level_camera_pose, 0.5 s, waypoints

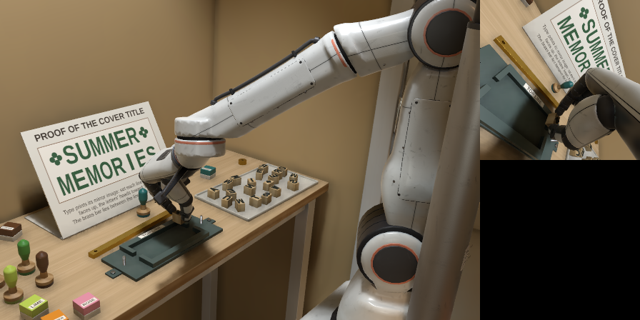R -111 516 974, 23 89 38, -79 -6 62, 9, tips 22 46 176, 22 88 178, 10 64 89, -14 60 80, -31 59 72. Base. Camera 571, 2 37 93, 100 -5 0
R472629494523589538421494562009t500500500i500500500m500500500r500500500l500500500 B500500500

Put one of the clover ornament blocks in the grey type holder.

R472632494523589538421494562000t501510497i501489497l501500500
